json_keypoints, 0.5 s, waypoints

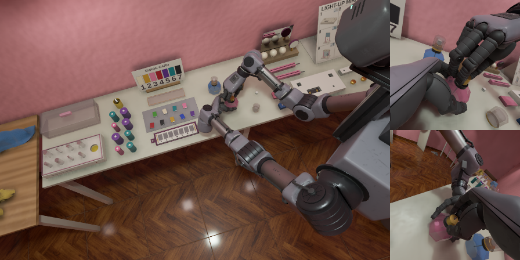R 569 -100 86, 2 9 -100, 18 98 9, 29, tips 15 25 124, 22 69 125, 5 69 125, -11 40 65, -27 38 58. L 570 -100 37, -41 -78 -47, -89 46 0, 61, tips 15 -8 124, 24 -85 126, 5 -84 125, -12 -43 55, -28 -40 51. Base. Camera 164 462 1148, 36 -26 -90, -72 -69 -9
{"right": {"points": [566.0, -111.0, 205.3, 564.4, -124.1, 83.5, 573.2, -76.0, 88.2], "thumb": [14.5, 24.8, 124.1], "index": [22.4, 68.8, 125.1], "middle": [5.0, 69.0, 124.8], "ring": [-11.4, 40.4, 64.6], "little": [-27.1, 37.8, 58.5]}, "left": {"points": [618.9, -6.0, 93.6, 534.2, -81.5, 37.3, 606.5, -118.7, 37.1], "thumb": [15.4, -8.2, 124.3], "index": [23.9, -84.6, 125.8], "middle": [5.0, -84.3, 124.7], "ring": [-11.8, -43.3, 55.4], "little": [-27.8, -40.2, 51.0]}, "base": [0.0, 0.0, 0.000]}

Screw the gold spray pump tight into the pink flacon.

{"right": {"points": [571.5, -112.3, 206.1, 572.3, -112.6, 85.4, 565.3, -88.0, 88.0], "thumb": [15.4, 35.2, 122.8], "index": [22.1, 62.6, 124.7], "middle": [5.0, 62.8, 124.3], "ring": [-11.3, 40.4, 65.0], "little": [-27.2, 37.9, 58.6]}, "left": {"points": [619.1, -5.6, 93.7, 540.9, -84.4, 37.4, 599.6, -114.7, 37.1], "thumb": [17.0, -31.2, 121.5], "index": [24.4, -74.5, 124.8], "middle": [4.0, -72.4, 122.0], "ring": [-11.7, -43.3, 55.3], "little": [-27.6, -40.3, 51.0]}, "base": [0.1, 0.1, 0.000]}
